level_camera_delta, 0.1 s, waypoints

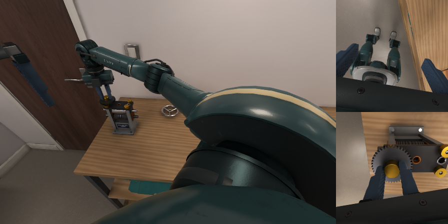R -297 350 510, 0 100 0, 99 0 15, 25. L -242 127 130, 0 100 0, 58 0 81, 110. Base. Head -54 41. Camera 571, 0 66 75, 100 0 0

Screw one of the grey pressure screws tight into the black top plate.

R500499499500554500488 L500500500 B500500500 E503497
